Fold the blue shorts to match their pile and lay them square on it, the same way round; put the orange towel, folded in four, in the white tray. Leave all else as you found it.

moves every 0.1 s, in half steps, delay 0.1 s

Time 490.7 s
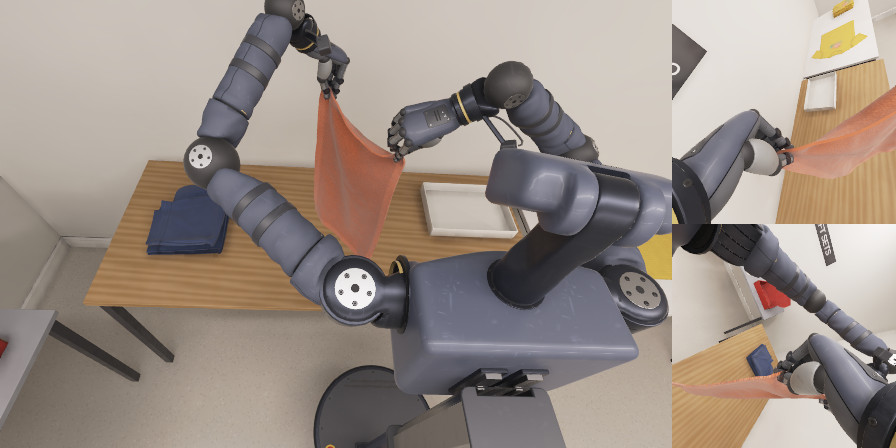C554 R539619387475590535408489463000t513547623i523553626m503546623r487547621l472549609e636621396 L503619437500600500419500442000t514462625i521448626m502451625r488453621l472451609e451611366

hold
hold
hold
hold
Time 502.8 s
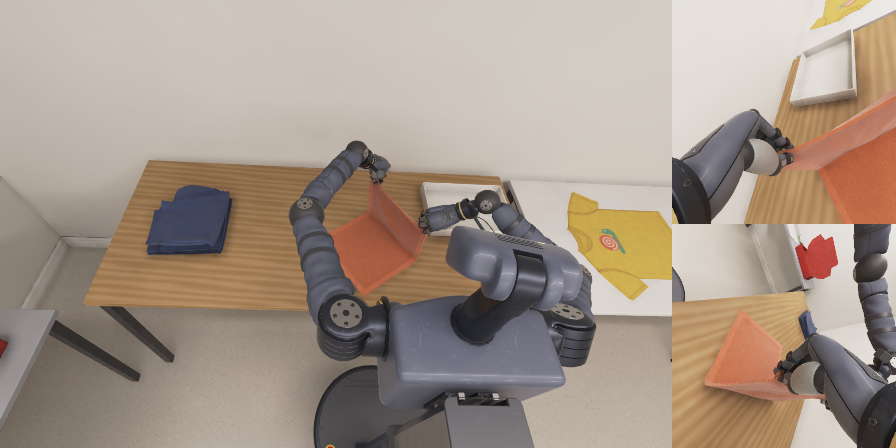C554 R590733424480590538407496463000t513547623i523553626m503546623r487547621l472549609e678707367 L552733476505600504419507442000t514462625i521448626m502451625r488453621l472451609e490682393

R469510480504498491500 L467512481505500493500
R467512479506498488500 L465512479506500490500
R464514475506498488500 L464514477506502490500
R464514475506498488500 L462514476508502490500
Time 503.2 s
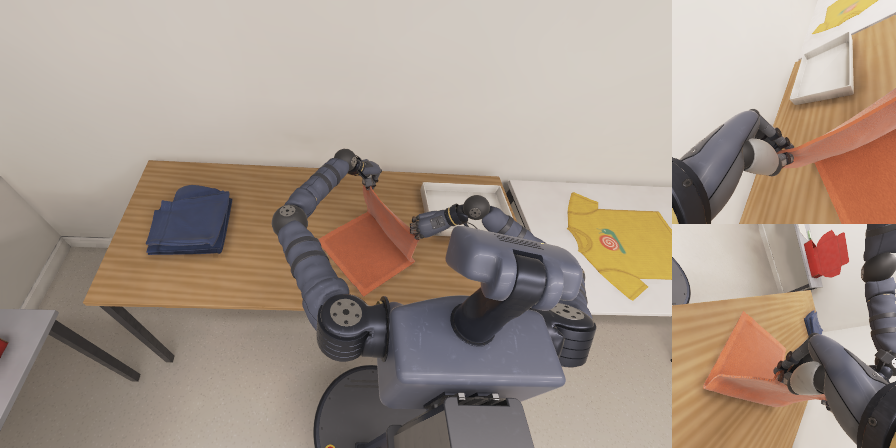C554 R583736419486590541408503462000t513548623i523553626m503546623r487547621l472549609e674708370 L545735472510599508420513442000t514462625i521448626m502451625r488453621l472451609e479685388

R463516473505498487500 L464516475508500490500
R465518473505498487500 L464518475506500490500
R465518473505498487500 L464520475506500488500
R464520475505498487500 L462522476508500488500
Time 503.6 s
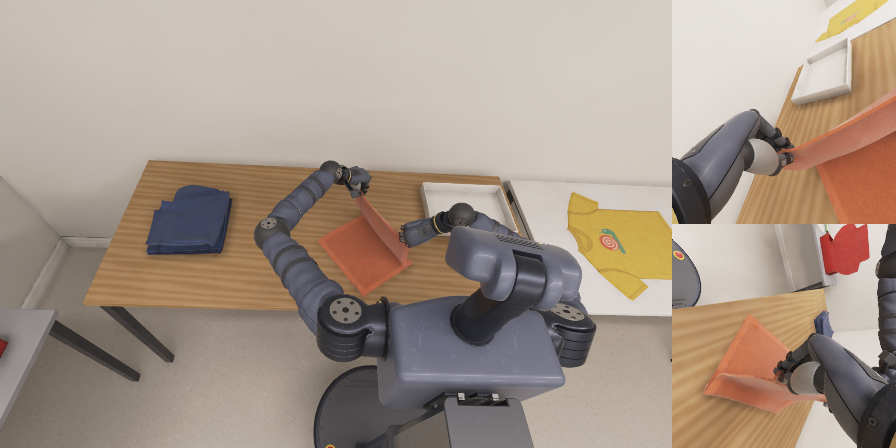C554 R575739414494589544409513461000t513548623i523553626m503546623r487547621l472549609e669710373 L538739467518598513421522443000t514462625i521448626m502451625r488453621l472451609e468690381

R464522475505498485500 L462522476508500488500
R466524475505498485500 L464524475508500490500
R468524476505498485500 L466526477508500490500
R470528476505498485500 L469530478510500488500m503510495
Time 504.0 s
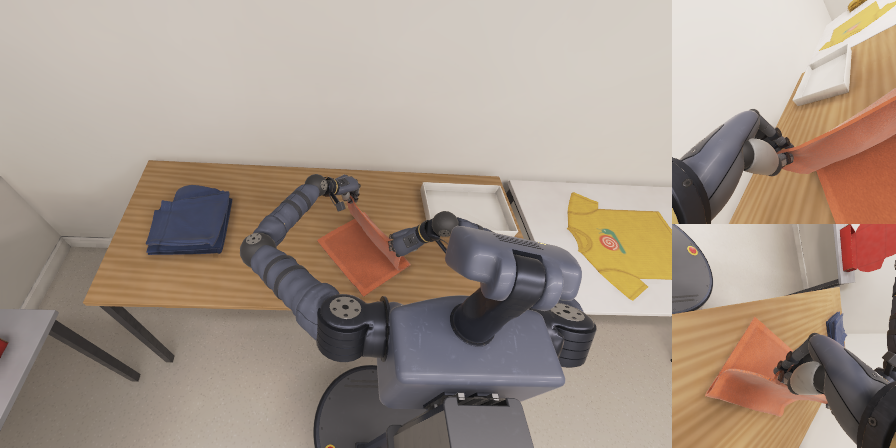C554 R569743410502588547411523460000t513548623i523553626m503546623r487547621l472549609e660711377 L531743462525595518423531444000t514462625i521448626m502451625r488453621l472451609e460696372

R470530476505498485500 L470532478510500488500
R470532478505498485500 L469532478508500488500e483530463
R471532480505498485500 L471532480508502488500
R473532479503498485500 L471534482508500490500
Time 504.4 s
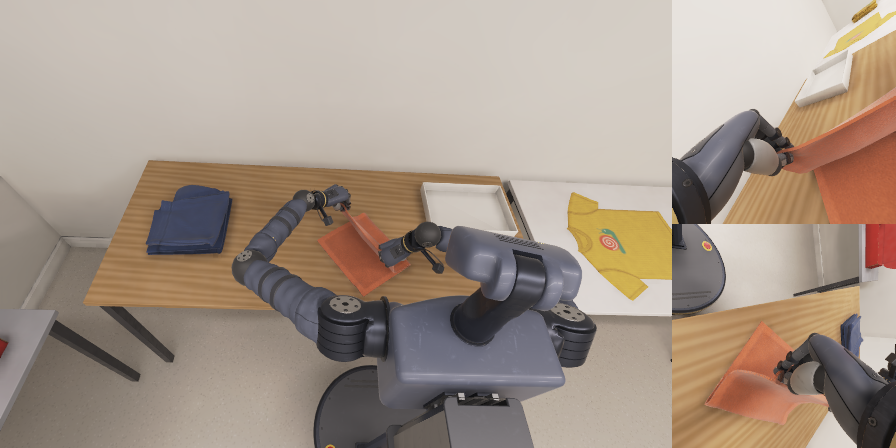C554 R562749405511585551415535460000t513548623i523553626m503546623r487547621l472549609e651713380 L524749458533591525426541447000t514462625i521448626m502451625r488453621l472451609e456703364

R475532479503498487500 L476534483508500490500
R478532482503498487500 L476532485506500490500
R480532484503498487500 L480532484506500490500
R482530485504500489500 L480530486506500490500
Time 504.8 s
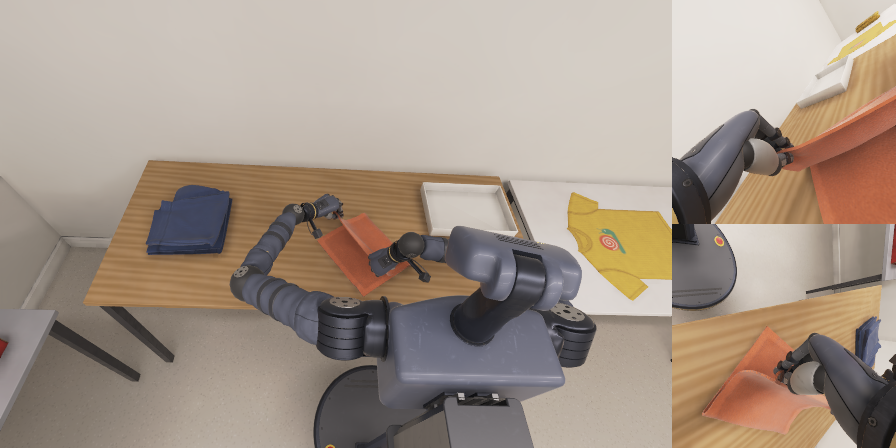C554 R557756401520582554420545460000t513548623i523553626m503546623r487547621l472549609e641715382 L519756454540587530429550450000t514462625i522448626m502451625r488453621l472451609e455711356

R482530485502500489500 L481530488506500492500
R483528487502500489500 L483528489505500495500
R485528487502500491500 L485528489505500495500
R487528489500498492500 L486528491505500495500
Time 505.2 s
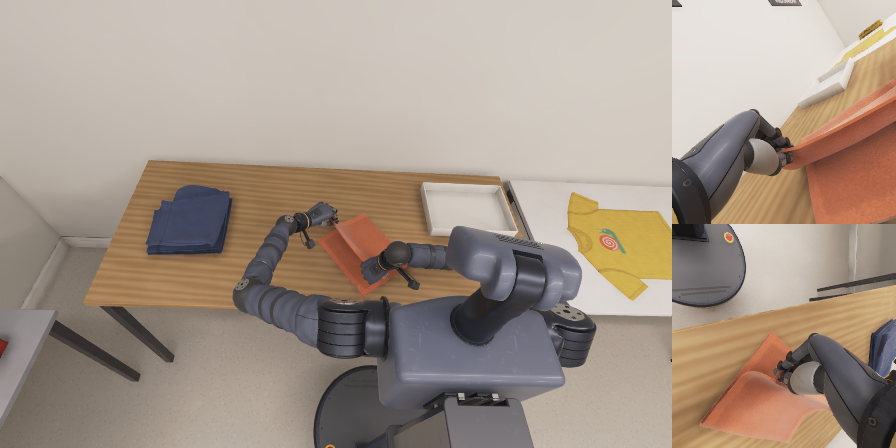C554 R552764398528578556425554461000t513548623i523553626m503546623r487547621l472549609e634717382 L514763451546582534433557452000t514462625i522448626m502451625r488453621l472451609e457718351

R488528490500498492500 L488526490503500493500
R488528490500500492500 L488526492503500495500e509514496
R490526490500500492500 L488526492505502495500
R490526490500500492500 L488526492505502495500
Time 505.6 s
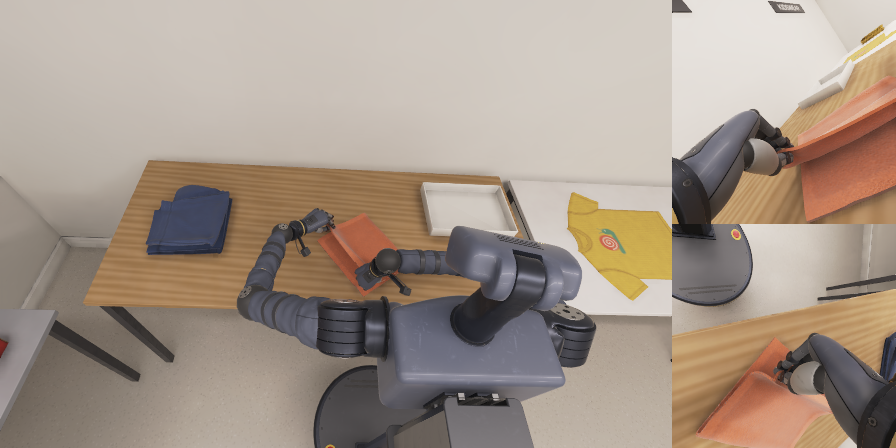C554 R550770396532576556429559462000t513548623i523553626m503546623r487547621l472549609e628719381 L511769449549579536436561454000t514461624i522448626m502451625r488453621l472451609e459722349

R490524492501498494500 L490524494503500495500
R495514495 L495514497
hold
R502500498500500500500
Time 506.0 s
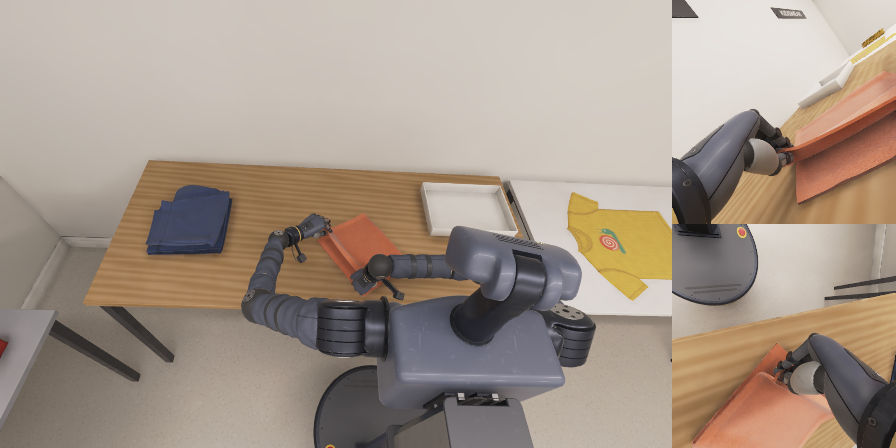C554 R548774394535574557432562461000t513548623i523553626m503546623r487547621l472549609e624720380 L509774447552577538437564456000t514461624i522447626m502451625r488453621l472451609e462725348

hold
R502502498 L498500500
R497506497 L495504497
R495510495502500498500 L493508495502500498500
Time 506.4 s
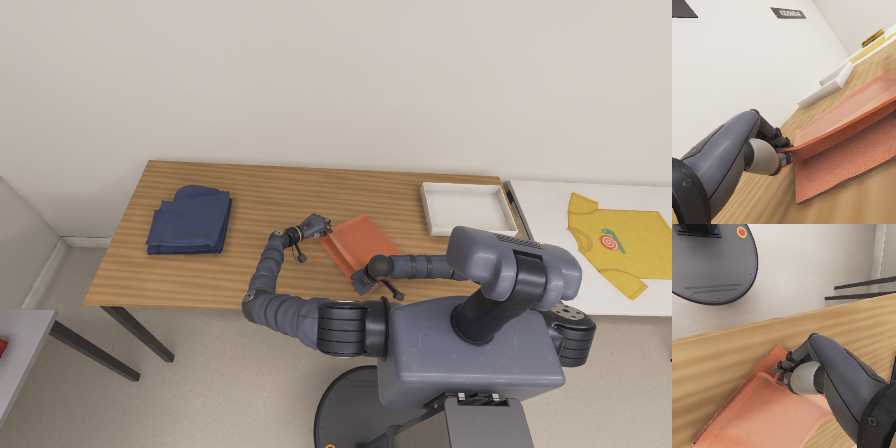C554 R548774394535574557432562462000t513548623i523553626m503546623r487547621l472549609e624721380 L509774447552577537437564456000t514461624i522447626m502451625r488453621l472451609e462725348

R492512494 L491512496
R490514492 L488514494502500498500e515516495
R490516492502500498500 L488516492502500498500e517518492
R490516492 L488516492502500498500e513514495
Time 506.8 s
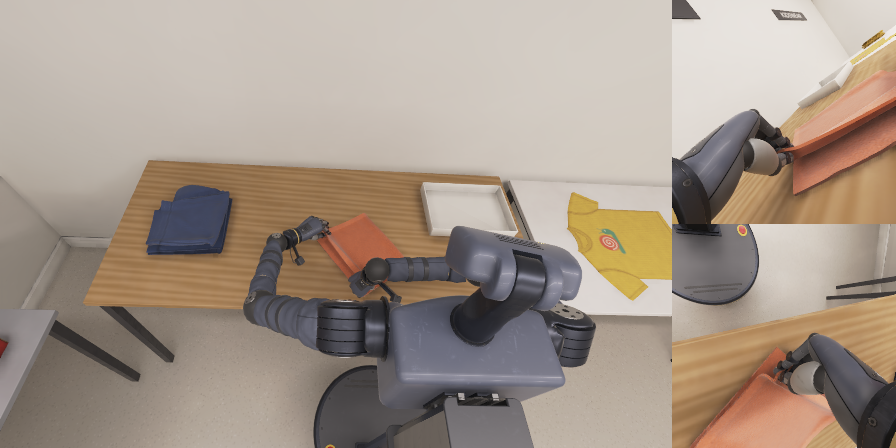C554 R546777393536573558433563462000t513549623i523553626m503546623r487547621l472549609e621721379 L508776446553576538438565456000t514461624i522447626m502451625r488453621l472451609e463727347

R490514494502500498500 L490514494
R492510494 L491512496502500500500
R495506495
hold
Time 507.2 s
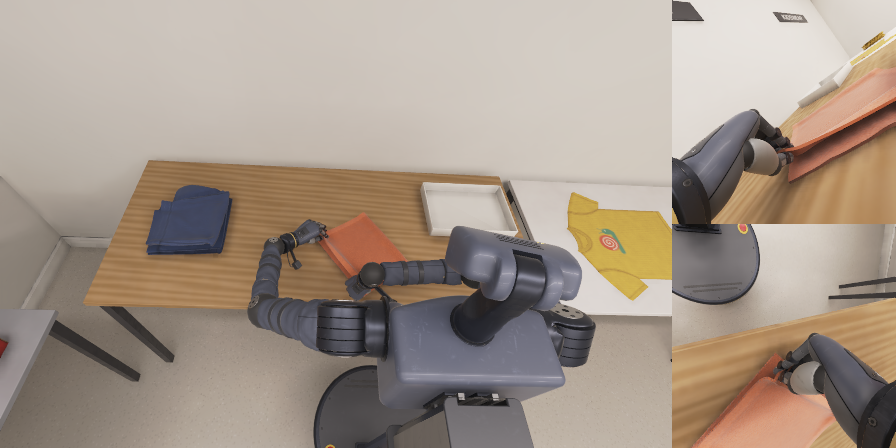C554 R544780392537572559434565463000t513549622i523553626m503546623r487547621l472549609e618723378 L506780445554574539439567457000t514461624i522447626m502451625r488453621l472451609e465729347

hold
L500500500
Rt507531481 Lt506461479
Rt505520488i497483492m502498498r500505501l499505501 Lt505472486i498517492m502504496r499495501l499495501
Rt503496499i498502499m501512502r499514501l499514501 Lt502494496i499499498m502490501r499490501l499488501
Rt502479502i499512499m501518501r500516501l500517501 L500498500t502511500i500487500m502484501r499480502l500483500
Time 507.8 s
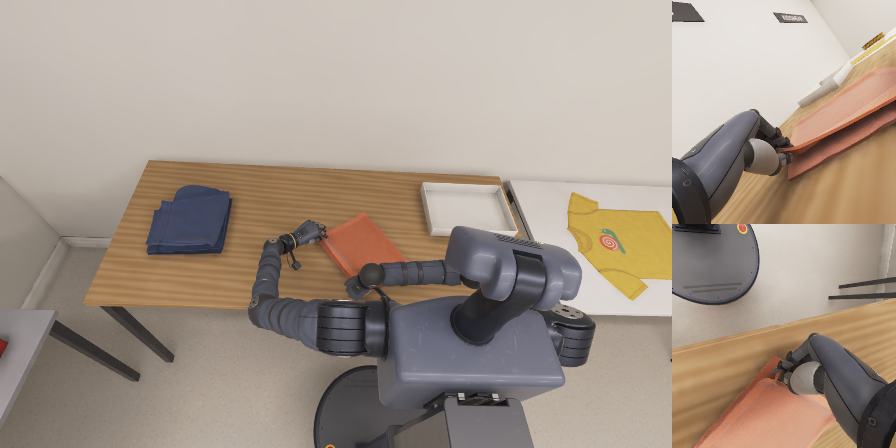C554 R544780392537572559434565463000t512549622i522553626m503547624r487548621l472550609e618723378 L505780445554574539439567457000t514461624i521447626m502450625r487452621l472450610e466730347

Rt503476503i501516500m500513501r501511499l501515500 Lt502514501i501483500m502486500r500485500
Rt504474503i500514498m500511501r501509499l501508499 Lt501516501i501487499m501490499r501490499l501494499
R500500500t502489501i500508498m501510501l501504499 Lt500507501i500496499m500496500l501495499
Rt500499500i500505499m501508501 Lt500501500
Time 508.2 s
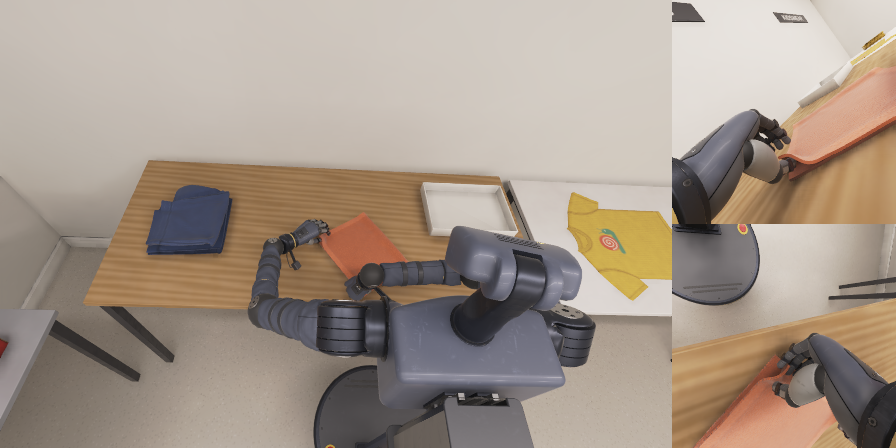C554 R544780392537572559434565463024t515527624i521568626m503563625r488564621l472568610e618723378 L505780445554574539439567457025t515473624i521432626m504433625r487434622l472434610e465729347

Ri500502500m501506501
Ri500499500 L500500498i500501500m500501500
R498498498t500502500i500497500
Rt500501500i500496500m500501500 L498498498
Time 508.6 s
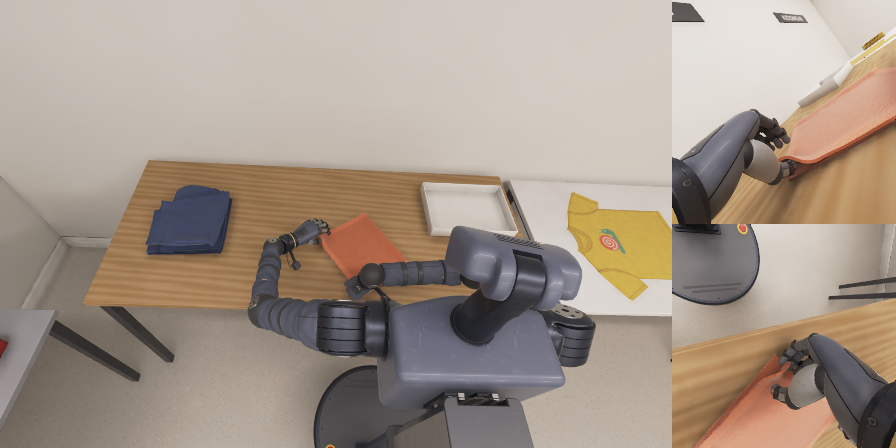C554 R544780392537572559434565463031t515525624i521573625m504570625r488568621l473569609e618723378 L505780445554574539439567457027t515474624i521432625m504432625r488432621l473430609e465729346

Ri500495500 L498498498
R500498498i499495500m500499500
L500500498
R498500498
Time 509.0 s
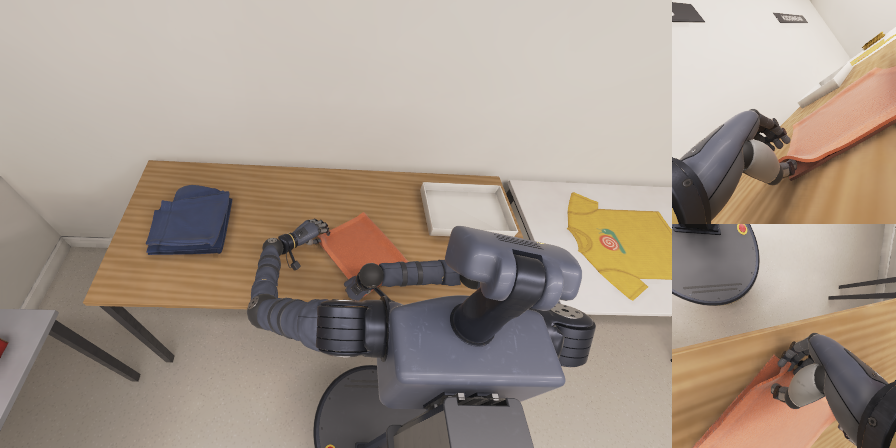C554 R543780391537572559434565463028t515526624i521568625m504570625r488568621l473569609e618723377 L505779444554574539439567457026t515474624i521433625m504433625r488432621l473430609e465729346

R498500498i500498500m500499500 L498498498
Ri500498501
Rm500499501
hold
hold
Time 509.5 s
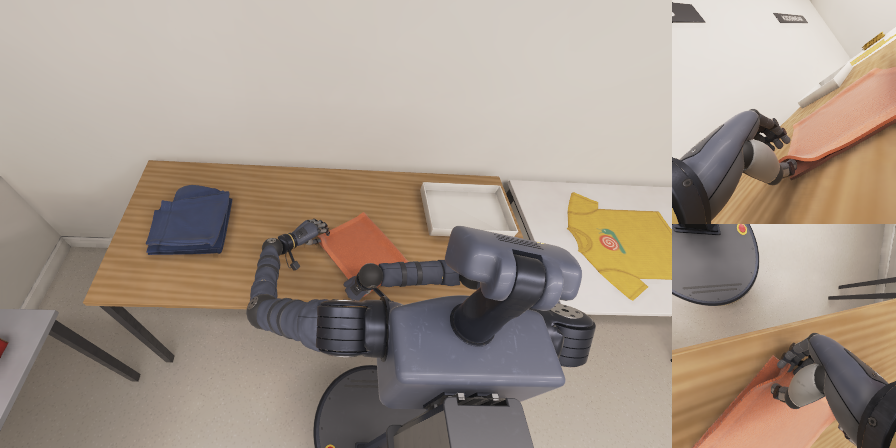C554 R543780391537572559434565463026t515526624i521566626m504568625r488568621l473569609e617723377 L504779444554574539439567457026t515474624i521433625m504433625r488432621l473430609e465729346

R492498494i500501500 L495500495
R485496487 L488498490
R480494484498500502500m500500499 L483496487498500502500
R478492484m500499499 L481494488
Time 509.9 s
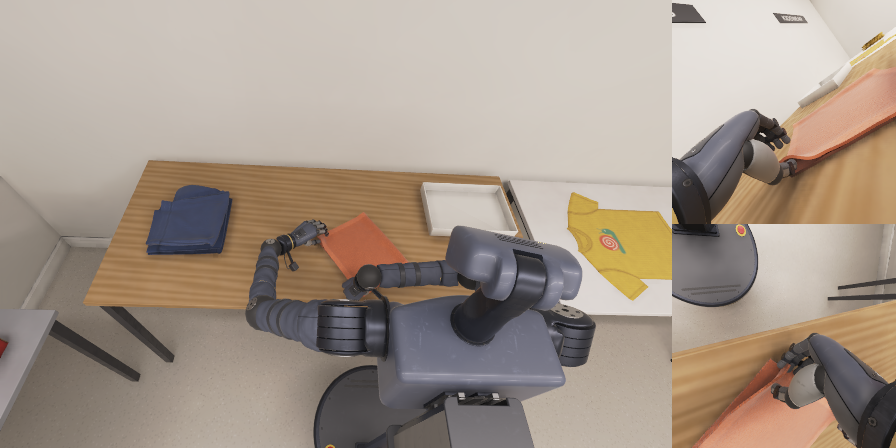C554 R541779390537572559434565463026t515526624i521566626m504568626r488568621l473569609e616723377 L503779443554574539439567457026t515474624i521433625m504433625r488432621l473430609e464729345

R479492486i500501499 L483494487
R480492486498500502500 L483494487498500500500
R485490489 L483492487498500502500
R490488492497502503500 L487488489
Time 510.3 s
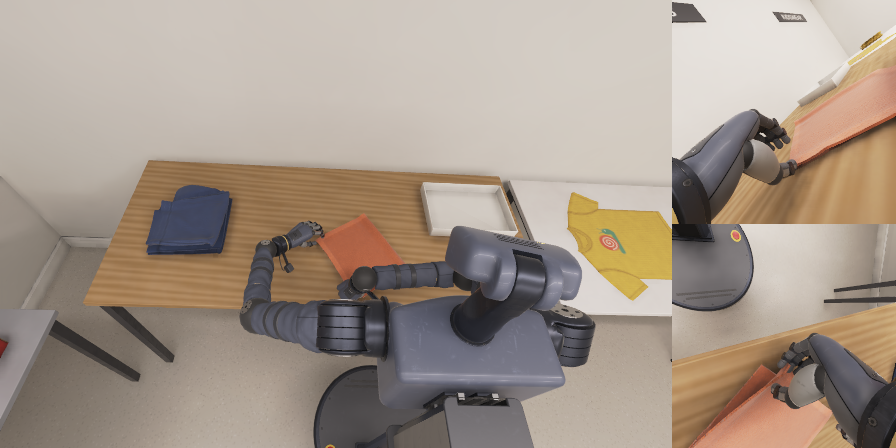C554 R536778386536573558432563462026t515526624i521567625m504567625r488568621l473569609e612723376 L499778440553576538438565456026t515474624i521433625m504433625r488432621l473430609e461728342

R493484495496508509500i500501500 L490488492498500502500
R495482497497512513500i500501501 L495486495495500505500
R500482500497514515500 L497484497494500508500
R500482500495516515500i500501501 L498482498494500510500
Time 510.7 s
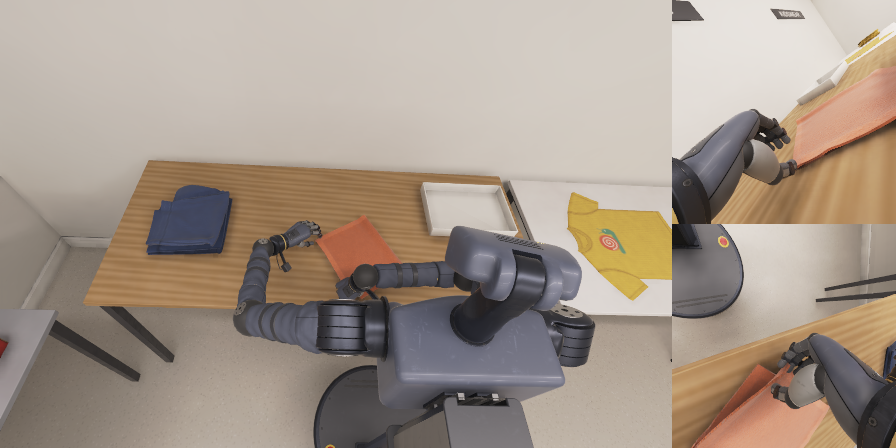C554 R535774385534577554426557465026t515526624i521567625m504567625r488568621l473569609e612723376 L497775438550578536436562455026t515474624i521433625m504433625r488432621l473430609e458725340

R500480500495516515500 L500478500492500510500
R500476500495514515500i500501500 L500476500492500510500
R500476500495514513500 L498474500494500510500
R500476500497514513500e515490511 L500474498494500510500
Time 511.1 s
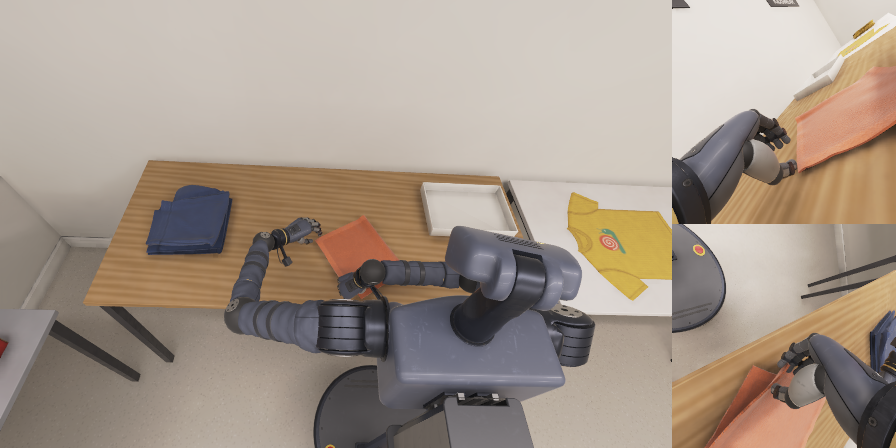C554 R535770385531583547416547472027t515526624i521568626m504567625r488568621l473569609e617725375 L496771438545584532432555451026t515474624i521433625m504433625r488432621l473430609e453720339

R500478500497512513500e516484517 L502474498494500510500e476466503
R500478502496510511500e515486513 L502474500494500510500
R500480500496510511500e512494506 L500474500494500508500
R500480500498510511500 L500476500495500507500
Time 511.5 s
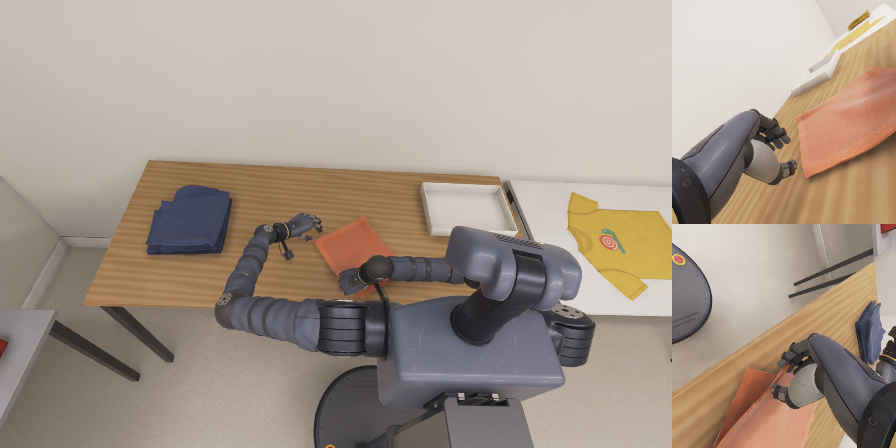C554 R534765385527587542410538478027t515526624i521568626m504567625r488568621l473569609e620723378 L496765438538588528428547449026t515474624i521433625m504433625r488432621l473430609e448714340

R502480500498510509500i500500499 L502478500495500507500
R502482500497508507500 L500478500497500505500
R500488500497506505500 L500488500497500503500
R500496500498502502500 L500496500
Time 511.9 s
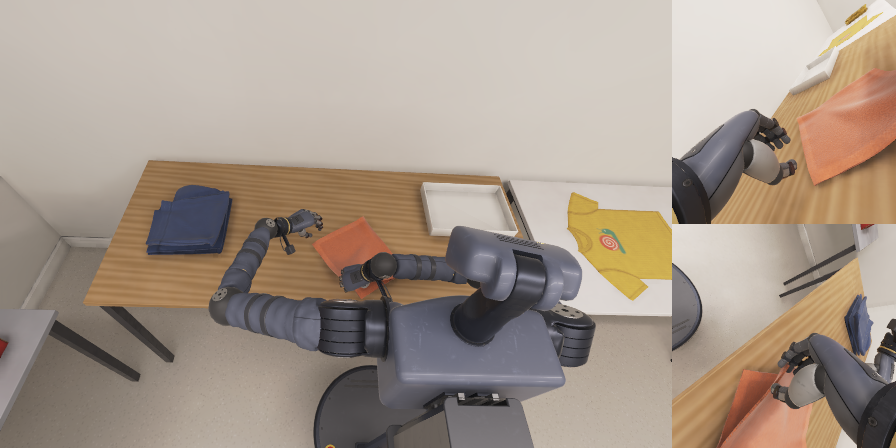C554 R534761385524589539407532484026t515526624i521568625m504567625r488568621l473569609e622723378 L496761438534590525426543447026t515474624i521433625m504433625r488432621l473430609e445709341

Ri500499500 L500500500500500500500
Ri500499501
hold
hold
hold
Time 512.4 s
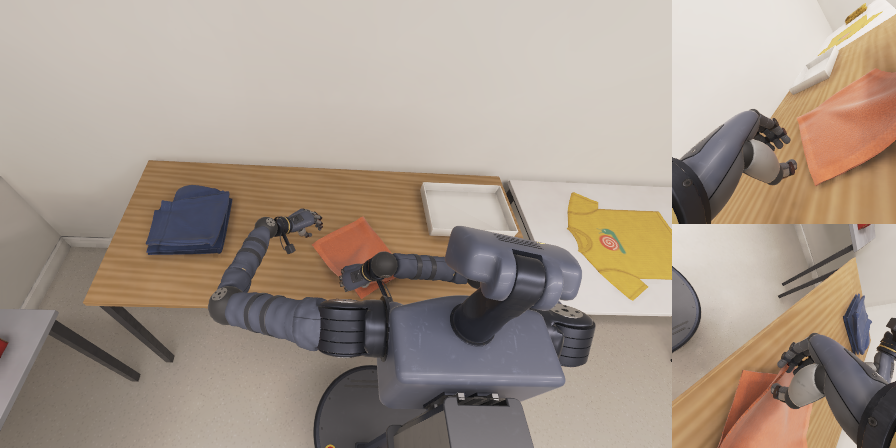C554 R534761385524589538406532484026t515526624i521567625m504567625r488568621l473569609e622723378 L496761438534591525426542447026t515474624i521433625m504433625r488432621l473430609e445708341

Rm500501500 L502500500
L504498501
hold
hold
hold
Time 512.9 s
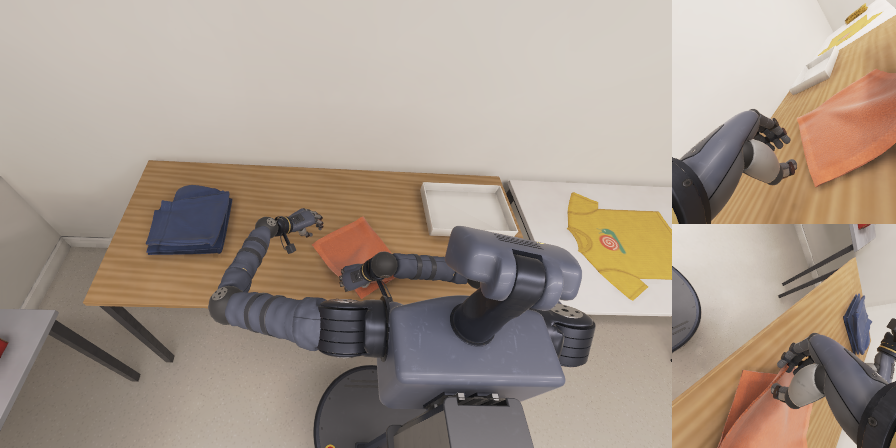C554 R534761385524589538406532484026t515526624i521567626m504567625r488568621l473569609e622723378 L496761438534591525426542447026t515474624i521433625m504433625r488432621l473430609e445708341

R500508498
R498518498
R498526498
R497528497
R497530497i500500499
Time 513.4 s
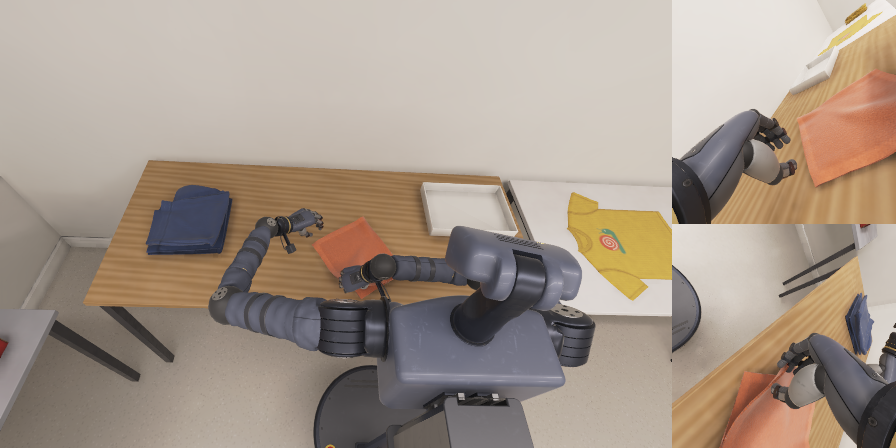C554 R534764385524589538406532484026t515526624i521567626m504567625r488568621l473569609e622724377 L496761438534591525426542447026t515474624i521433625m504433625r488432621l473430609e445708341

R497530497
R497526497
R498520498
R500512500
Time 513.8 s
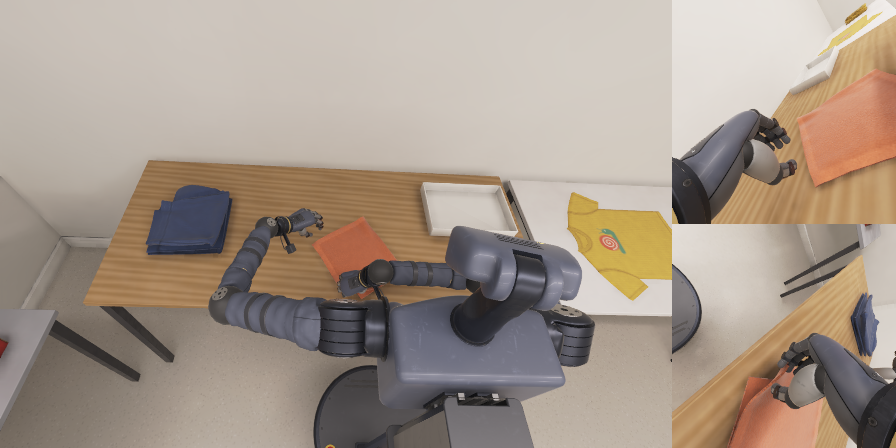C554 R533771384524589538406532484026t515526624i521567625m504568625r488568621l473569609e622727375 L496761438534591525426542447026t515474624i521433625m504433625r488432621l473430609e445708341

R500504500
Ri500500501
hold
Ri500505500m500496500
Ri500513501m500492501
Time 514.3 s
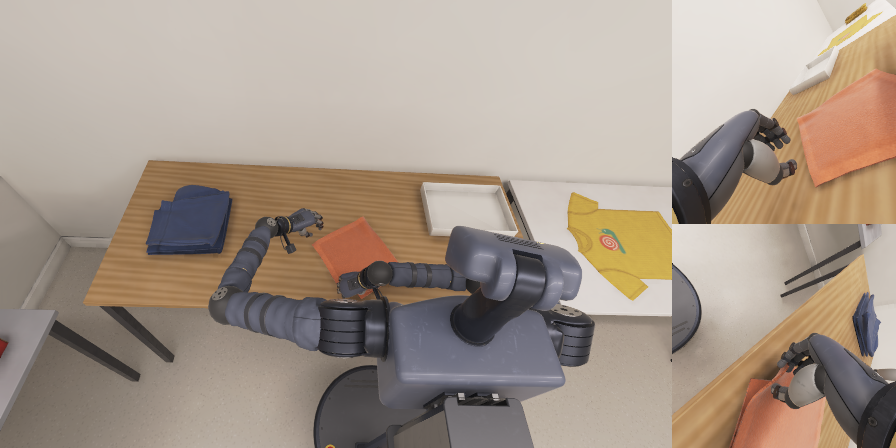C554 R533773384524589538406532484027t515526624i521567626m504568625r488568621l473569609e622727374 L496761438534591525426542447026t515474624i521433625m504433625r488432621l473430609e445708341

Ri499516501m500491500
Ri500516500m500493499
Ri500514499m500496499
hold
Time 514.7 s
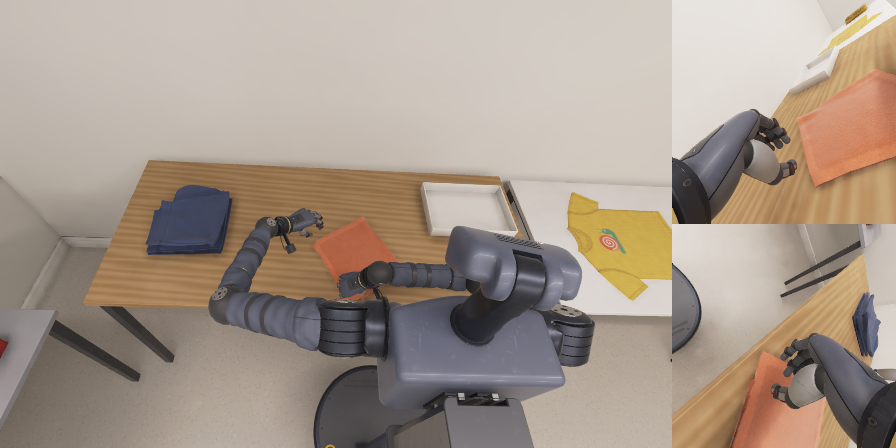C554 R533772384524589538406532484031t515526624i521586626m504558625r488568621l473569609e622727374 L496761438534591525426542447026t515474624i521433625m504433625r488432621l473430609e445708341

hold
hold
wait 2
R509482502t500495500i500479500m500514500r500505500l500505500
R517464504
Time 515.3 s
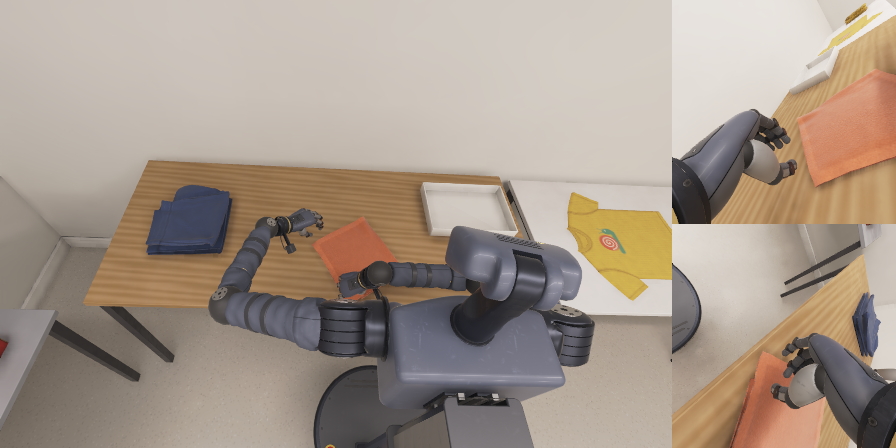C554 R533772384524589538406532484034t515526624i521593625m504557625r488568621l473569609e622727374 L496761438534591525426542447026t515474624i521433625m504433625r488432621l473430609e445708341

R522458507m500512500
R523462509l500502500
R525470513498498500500i500499500
R530480516494496501500m500501500
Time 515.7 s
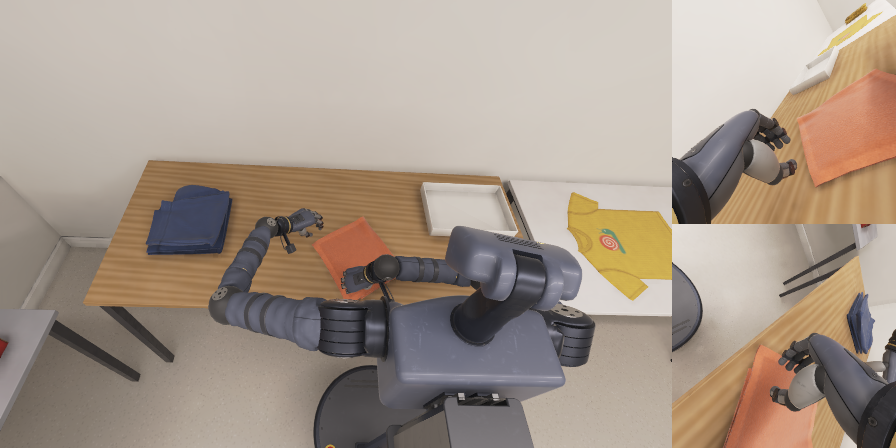C554 R537764386523589538406531484035t515522624i521572626m504571625r488572621l472574609e626724377 L496761438534591525426542447026t515474624i521433625m504433625r488432621l473430609e445708341

R535486519491492504500
R540490522487490505500
R545492527485488505500
R548492530485488505500
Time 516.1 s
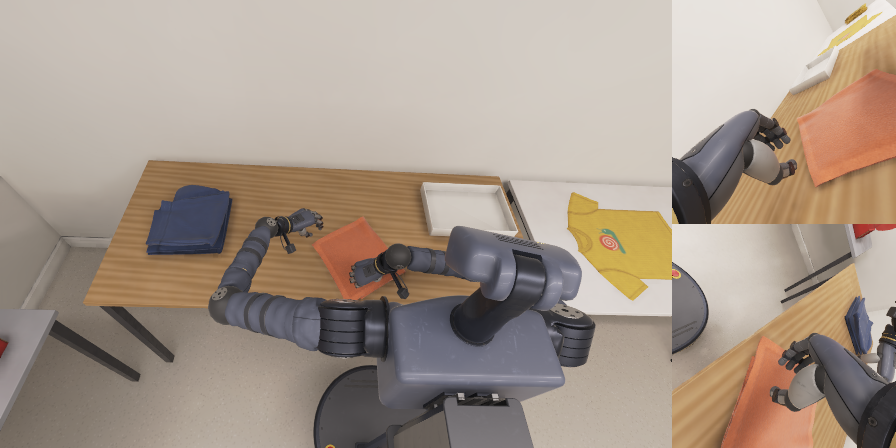C554 R544761389519592534407528477036t515522624i521572626m504572625r488573621l472575609e635722378 L496761438534591525426542447026t515474624i521433625m504433625r488432621l473430609e445708341

R549492534483488506500
R551492538483488506500
R554494541483488508500
R554496541485488507500
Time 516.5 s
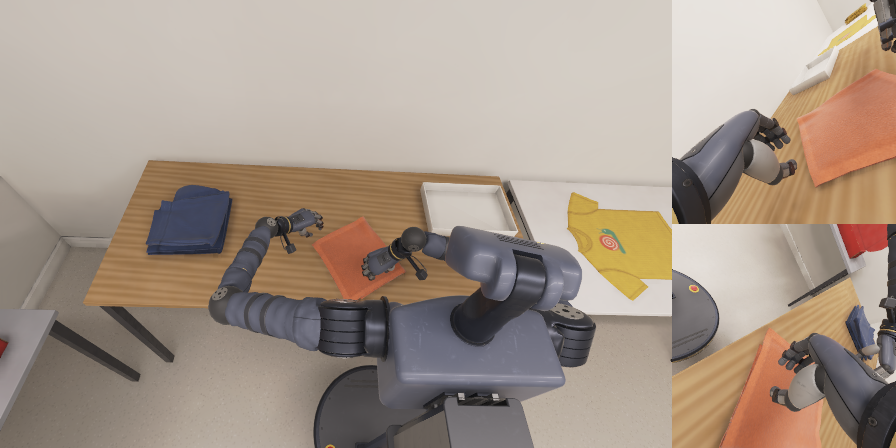C554 R555760396512596523408520466036t515521624i521572626m504572625r488573621l472575609e646719378 L496761438534591525426542447026t515474624i521433625m504433625r488432621l473430609e445708341

R555496543485488505500
R553496544485490505500
R550498542487490505500
R548498541488490503500
